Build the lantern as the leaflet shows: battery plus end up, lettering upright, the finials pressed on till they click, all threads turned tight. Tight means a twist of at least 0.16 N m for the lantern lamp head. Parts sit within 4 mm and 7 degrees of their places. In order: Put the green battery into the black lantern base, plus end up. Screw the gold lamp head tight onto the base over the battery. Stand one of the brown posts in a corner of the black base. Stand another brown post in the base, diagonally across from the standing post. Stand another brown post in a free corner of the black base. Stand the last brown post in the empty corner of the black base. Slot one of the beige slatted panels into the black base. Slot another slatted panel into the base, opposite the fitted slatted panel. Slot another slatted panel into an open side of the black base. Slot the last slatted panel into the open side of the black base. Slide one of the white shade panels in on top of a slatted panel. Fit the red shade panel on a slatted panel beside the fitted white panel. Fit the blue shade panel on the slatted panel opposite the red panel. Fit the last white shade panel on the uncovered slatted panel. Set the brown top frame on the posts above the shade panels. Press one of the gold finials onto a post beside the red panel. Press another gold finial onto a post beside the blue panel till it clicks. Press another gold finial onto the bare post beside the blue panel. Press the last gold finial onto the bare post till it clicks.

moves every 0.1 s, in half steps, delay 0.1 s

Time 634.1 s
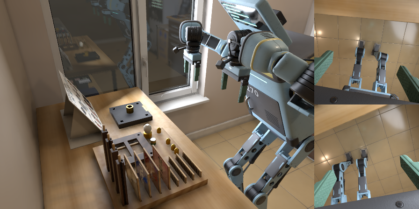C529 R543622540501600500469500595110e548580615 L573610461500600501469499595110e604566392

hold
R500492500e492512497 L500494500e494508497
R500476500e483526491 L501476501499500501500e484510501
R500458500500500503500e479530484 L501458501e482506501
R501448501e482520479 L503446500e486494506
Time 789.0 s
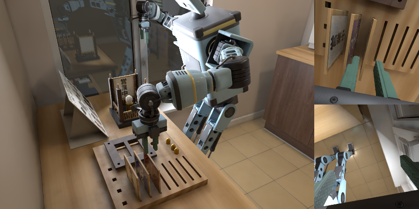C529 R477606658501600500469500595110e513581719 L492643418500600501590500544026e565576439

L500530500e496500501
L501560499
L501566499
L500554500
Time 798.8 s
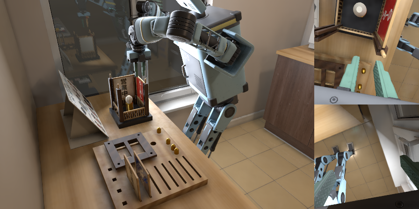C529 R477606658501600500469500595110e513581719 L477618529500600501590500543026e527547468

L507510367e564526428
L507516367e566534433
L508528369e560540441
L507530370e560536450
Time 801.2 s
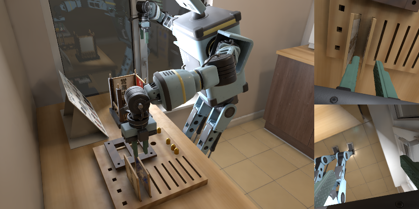C529 R477606658501600500469500595110e513581719 L484645413500600501590500543026e553576442

L499568501
L497554500
L500532500
hold
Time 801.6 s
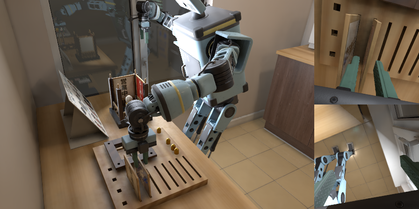C529 R477606658501600500469500595110e513581719 L483657413500600501590499544026e551581442

hold
hold
L500500500500500500474
hold
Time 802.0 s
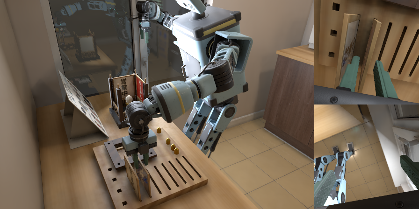C529 R477606658501600500469500595110e513581719 L483657414500600501590500544022e551581442

hold
hold
L499496499
L501476501
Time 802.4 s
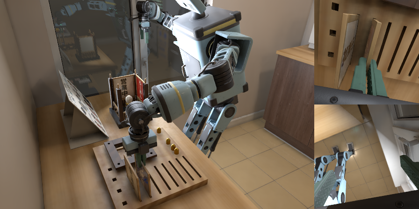C529 R477606658501600500469500595110e513581719 L484657414501600501590499544005e551581442

L503450503
L501418510e517460497
L494398520e513452502
L483398545
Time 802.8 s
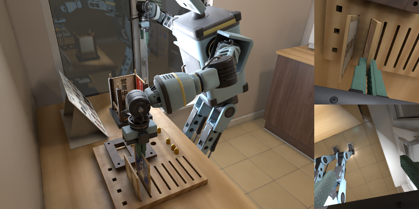C529 R477606658501600500469500595110e513581719 L483640416500600500590500544005e555573442

L471416573
L459432593
L455446603e470464518
L454456607
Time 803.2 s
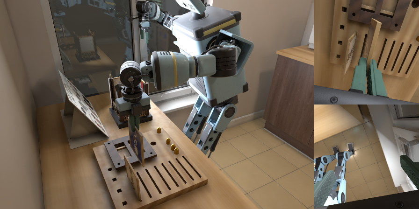C529 R477606658501600500469500595110e513581719 L477626431500600500590500544005e553568443

L451456610
L452458608
L452458608501502501500e450468535
L454458610e447466541
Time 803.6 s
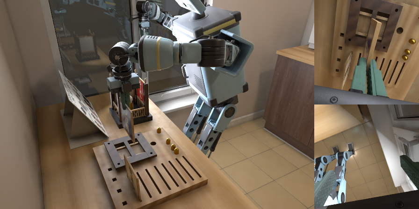C529 R477606658501600500469500595110e513581719 L465616458500600501590499543005e542560450

L454456610e446470545
L454460610e442472552
L454458607e441472557
L452454608e443472565
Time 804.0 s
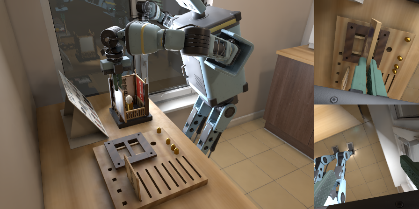C529 R477606658501600500469500595110e513581719 L455606481500600501590500543005e530553462

L454460610e441476572
L454454610
L457458607500502500500
L455462606
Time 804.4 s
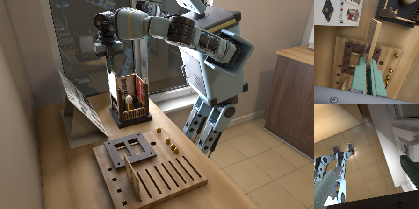C529 R477606658501600500469500595110e513581719 L447598502500600501590499543005e520549474

L457462599e455488594
L467468580
L478476558
L490490527
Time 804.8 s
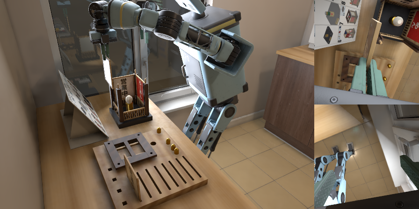C529 R477606659501600500469500595110e513581719 L438591522501600501591499542005e509548496

hold
L499500499501500501500
hold
L500500506
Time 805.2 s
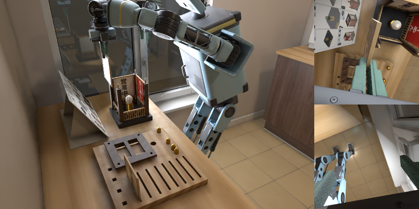C529 R477606658501600500469500595110e513581719 L437590523500600501591499542005e509548496

L504500527
L509502555
L512500575
L513504582e493488538
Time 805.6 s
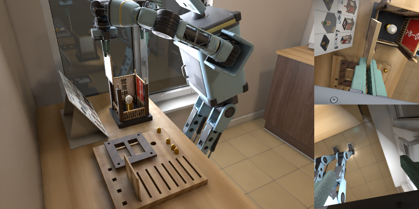C529 R477606658501600500469500595110e513581719 L439591531500600501591500542005e508548498

L511516562
L505530534
L501536510
L499534501
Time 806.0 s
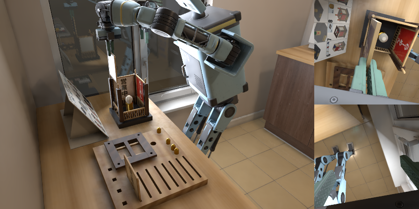C529 R477606659501600500469500595110e513581719 L441595543500600501591499542005e507547504

L500520500
hold
hold
hold
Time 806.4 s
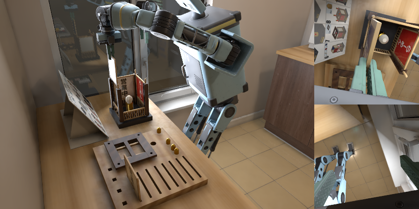C529 R477606658501600500469500595110e513581719 L441598543500600501591499542005e506549502

hold
L500502497
L500504497
L501508499
L500510500
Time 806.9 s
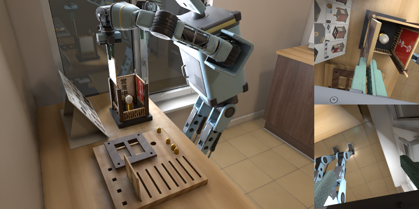C529 R477606658501600500469500595110e513581719 L441599542500600501591499542005e506549502

L500512500
L500512500
L500512500
hold
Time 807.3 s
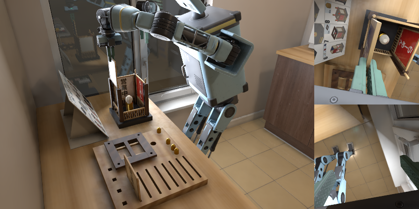C529 R477606658501600500469500595110e513581719 L441602542500600501591499542005e506550501

hold
hold
L500528500
L500558500e493520490
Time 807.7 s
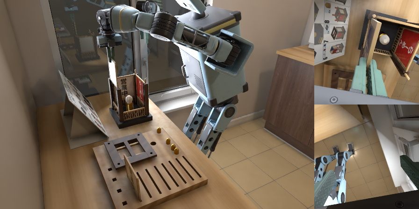C529 R477606658501600500469500595110e513581719 L441604542500600501591500542005e506551501

L500578500e492526489
L500578500e490528490
L503584500e487536490
L500578500e490534493
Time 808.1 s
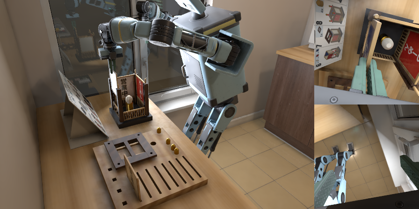C529 R477606658501600500469500595110e513581719 L441621542500600501591499542005e504558498

L500574500e492534494
L501562501e492530497
L500548500e494522500
L500534500
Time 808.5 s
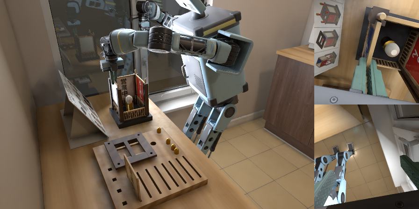C529 R477606658501600500469500595110e513581719 L441635543500600501590499543005e502564498

L500518500
hold
hold
hold
L500500500
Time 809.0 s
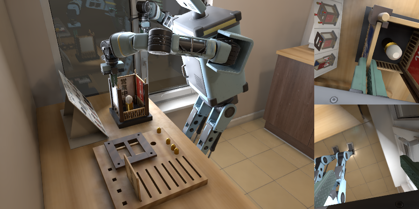C529 R477606658501600500469500595110e513581719 L441637543500600501590499543005e502565498

hold
hold
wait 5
L500500500500500500521
hold
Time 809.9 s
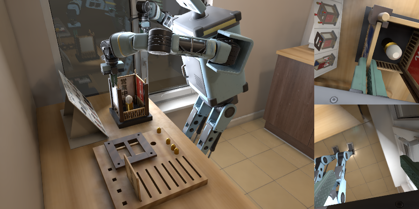C529 R477606658501600500469500595110e513581719 L441637543500600501590499543007e502565498

hold
hold
L500492500
L501462499
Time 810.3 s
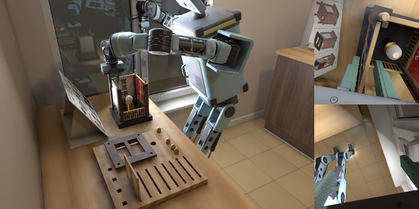C529 R477606658501600500469500595110e513581719 L441637543500600501590499543026e502565498

L503432489
L512424455
L522434417e537456438
L527454390e547468420
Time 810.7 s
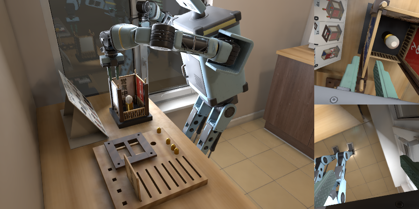C529 R477606659501600500469500595110e513581719 L443624536500600501591500543026e504560494

L529474379e549484416
L529488376e555494416
L532502376499498499500e555502421
L531506377e553508428
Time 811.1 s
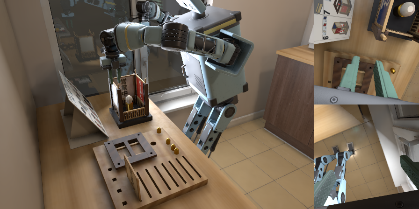C529 R477606658501600500469500595110e513581719 L450618507500600501590500543026e519555472

L531518377e550518434
L529522376e551516441
L529526379e549522447
L529532379e547528451
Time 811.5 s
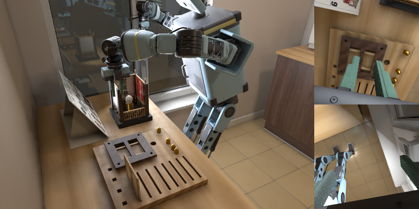C529 R477606658501600500469500595110e513581719 L457623481500600501590500543026e530559459

L529534379e543526458
L529534381e543524464
L531534380e536528468
L529530381500498500500e531524475
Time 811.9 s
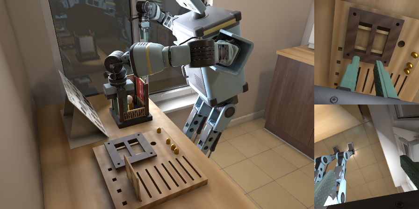C529 R477606658501600500469500595110e513581719 L463630455500600501590500543026e539565450

L529534381
L529536381
L529534381
L529532384e497528494
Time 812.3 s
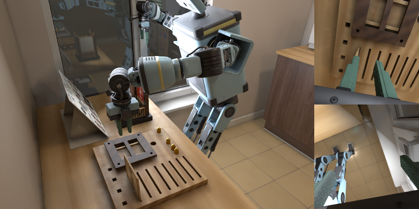C529 R477606658501600500469500595110e513581719 L469638429500600501590499544026e543572447

L528530391e487524501
L519524414
L513516442
L506508472
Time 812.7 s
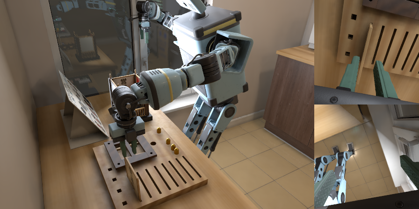C529 R477606658501600500469500595110e513581719 L474643410500600501590500544026e540577448

hold
hold
hold
L500530500
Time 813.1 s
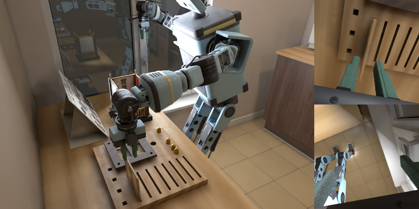C529 R477606658501600500469500595110e513581719 L474643409500600501590500544026e540578448

L500560500
L500568500
L499554499
L500532500
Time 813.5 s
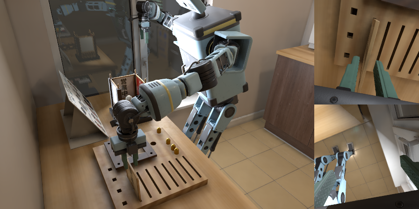C529 R477606658501600500469500595110e513581719 L475656409500600501590500544026e538584448

hold
hold
hold
L500500500500500500474
hold
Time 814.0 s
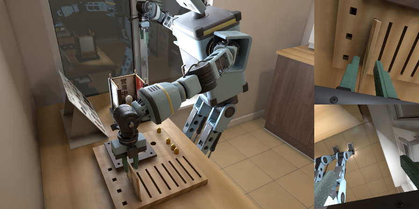C529 R477606658501600500469500595110e513581719 L475657409500600501590500544026e538585448

hold
hold
L497496500
L500476500
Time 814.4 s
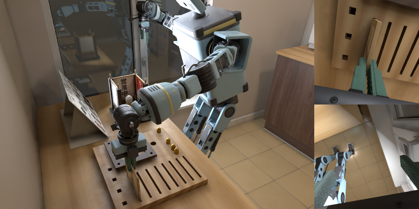C529 R477606658501600500469500595110e513581719 L475657409500600501590499544005e538585448

L503450503
L504416510499496501500e526448489
L505394523500492500500e530438490
L508396551500482500500e541436488
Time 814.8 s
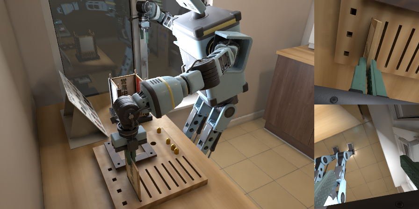C529 R477606658501600500469500595110e513581719 L475647410500600500589500545005e542579447

L511416579501470499500
L509432603501462499500
L512450615501458499500
L512456620500456500500e533470496
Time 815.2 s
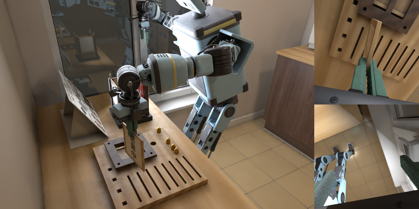C529 R477606658501600500469500595110e513581719 L477627429500600500576500564005e553566444

L510458622500454500500e520464503
L510458622501454499500
L510458622503454500500
L510460622503456500500
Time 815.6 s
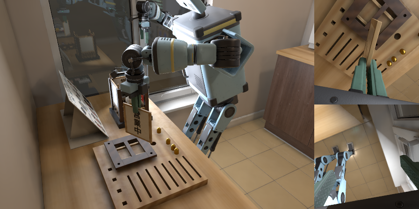C529 R477606658501600500469500595110e513581719 L480617454500600500551500586005e556559445

L510458622501456499500e484458521
L509458623501456499500e476450529
L509458623501456501500
L510462625503454500500
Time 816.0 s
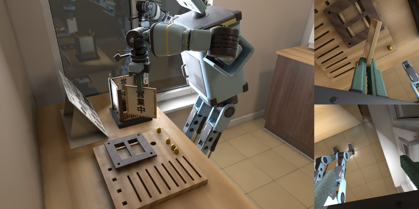C529 R477606658501600500469500595110e513581719 L482609480500600500520500598005e552550450

L509452623501454501500e468444545
L510458622501456499500e466440553
L510458622501456499500e463448556
L509462617503456500500e458466552
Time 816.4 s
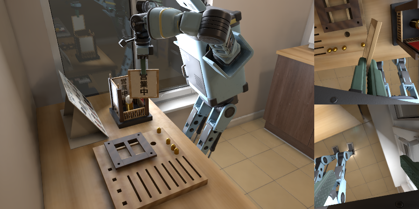C529 R477606658501600500469500595110e513581719 L485599506500600500487500599005e544538461

L509460612501460501500e463464556
L508468588501468501500e474466551
L506476564501476501500e478482535
L502488534501486499500e484498515
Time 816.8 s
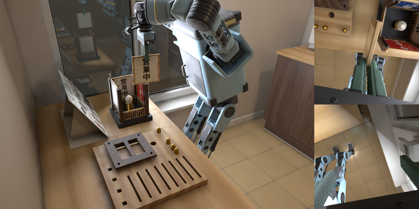C529 R477606659501600500469500595110e513581719 L486592528500600500461499592005e538532471

L500498508501496499500
hold
hold
L472500505
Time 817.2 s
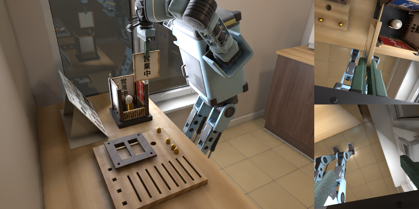C529 R477606658501600500469500595110e513581719 L487591530500600501458499591005e537532472

L440502511
L421502513
L418504513
L436516509e460514534
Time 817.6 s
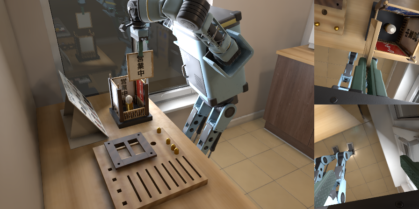C529 R477606658501600500469500595110e513581719 L474591532501600501458499591005e527535479

L463530505e477510520
L486536503
L497532500
L499520499
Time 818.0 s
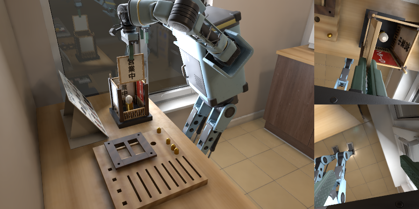C529 R477606658501600500469500595110e513581719 L467597534500600501458499591005e523537481

hold
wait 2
L501500501
L500502500500498500500
L500506500
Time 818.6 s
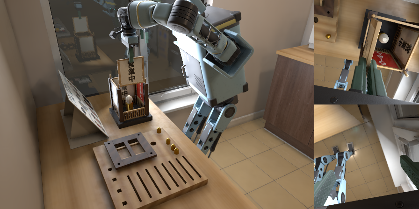C529 R477606658501600500469500595110e513581719 L467599534500600501458499591005e523538481

L501510499
L501512499
L500512500
L500510500
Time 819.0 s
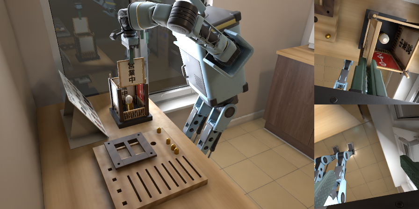C529 R477606658501600500469500595110e513581719 L467601533500600501457499590005e523539481

L500508500
hold
L500502500
hold
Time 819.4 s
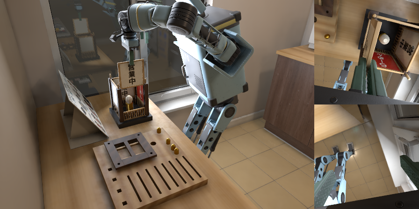C529 R477606658501600500469500595110e513581719 L467603533500600501457499590005e522539480

hold
L500528500
L500558500
L499576499e482526498
L497578500e483524500
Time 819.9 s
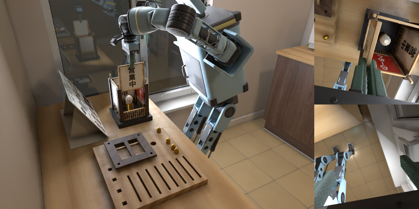C529 R477606658501600500469500595110e513581719 L467611533500600501457499590005e520543480

L500582500e480528500
L500582500
L499572499
L499562499499500501500
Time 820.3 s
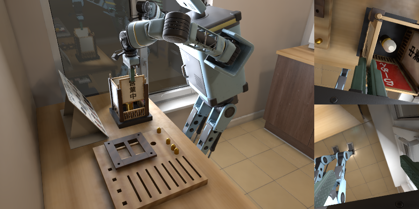C529 R477606658501600500469500595110e513581719 L467626534500600501457499590005e517548479

L500550500
L501534501
L500518500
hold
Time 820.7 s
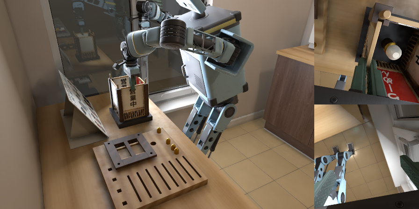C529 R477606658501600500469500595110e513581719 L467637534500600501457499590005e514554480

hold
hold
L500500500500500500500
hold
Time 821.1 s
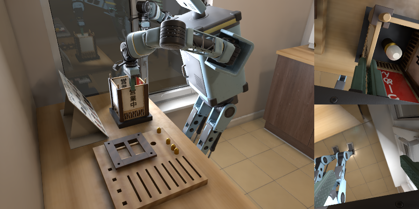C529 R477606658501600500469500595110e513581719 L467637534500600501457499590005e514554480

hold
hold
hold
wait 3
L500500500500500500521
